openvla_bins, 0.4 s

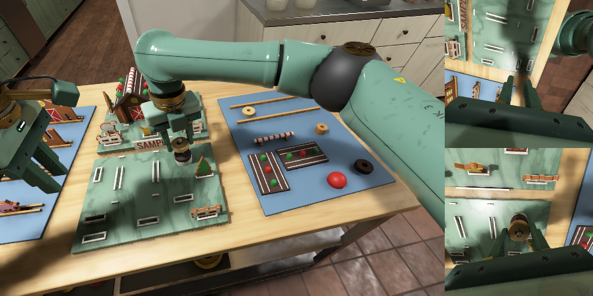R -105 -14 501, 0 66 75, 89 -34 29, 43. L -267 47 324, 0 66 75, 20 74 -65, 23. Base. Head -12 49. Camera 454, 0 -66 -75

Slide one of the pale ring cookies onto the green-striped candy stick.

128 139 141 128 128 128 95 128 128 128 128 128 128 53 128 128 128 128 128
